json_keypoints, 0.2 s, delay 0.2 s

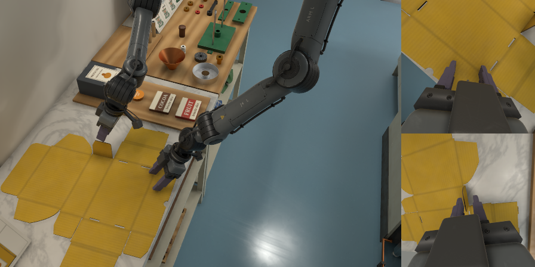R 525 -177 100, 23 -30 -93, -93 -34 -12, 25. L 520 37 20, 44 -36 -82, -64 -77 0, 56. Base. Camera 1053 523 1078, -56 -35 -75, -57 82 5
{"right": {"points": [497.4, -141.3, 211.3, 545.7, -169.4, 102.8, 504.2, -184.8, 97.5]}, "left": {"points": [467.1, 80.7, 118.8, 496.0, 7.9, 20.3, 544.2, 66.3, 20.4]}, "base": [0.0, 0.0, 0.000]}

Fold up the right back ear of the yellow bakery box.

{"right": {"points": [506.7, -137.7, 184.6, 562.0, -163.1, 76.6, 504.0, -184.6, 69.9]}, "left": {"points": [463.6, 79.8, 109.7, 491.5, 7.6, 10.4, 540.1, 66.0, 10.7]}, "base": [-0.1, 0.1, 0.000]}
